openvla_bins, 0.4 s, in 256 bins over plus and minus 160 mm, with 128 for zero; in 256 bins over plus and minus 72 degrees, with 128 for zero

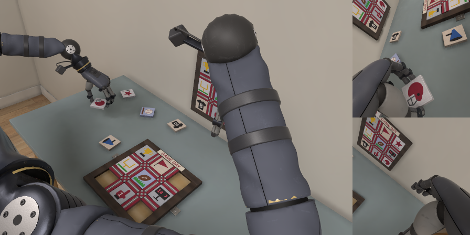R 112 -1 566, -7 78 62, 64 -44 63, 96, tips 15 -12 123, 21 106 124, 4 106 125, -13 107 122, -28 104 102. L -302 -64 1102, -8 78 63, -97 -21 14, 53, tips 15 -13 124, 23 -81 126, 6 -80 126, -10 -41 61, -22 -40 56. Camera 721, 7 -78 -62

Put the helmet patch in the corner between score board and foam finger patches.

128 128 128 128 128 128 255 128 128 128 128 128 128 128 128 128 128 128 128 128 128 128 165 180 64 129 110 114 102 128 128 128 128 128 128 128 128 128 128 128 128 128 128 128
